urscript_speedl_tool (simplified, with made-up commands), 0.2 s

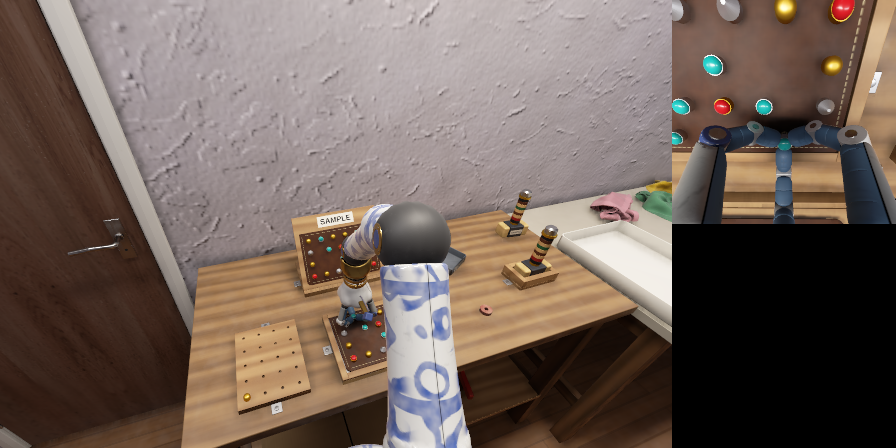R 50 703 541, 1 100 -1, -98 1 22, 11, tips 0 -13 131, 12 7 131, -12 6 131. Base. Camera 729, 0 57 82, 100 0 0

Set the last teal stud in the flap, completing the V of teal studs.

speedl(in_tool([0.000, -0.002, 0.029, 0.00, 0.00, 0.00]), a=5)
rq_move(255)
set_thumb([0.000, 0.000, 0.000])
set_index([0.000, 0.000, 0.000])
set_middle([0.000, 0.000, 0.000])
set_base([0.000, 0.000, 0.00])
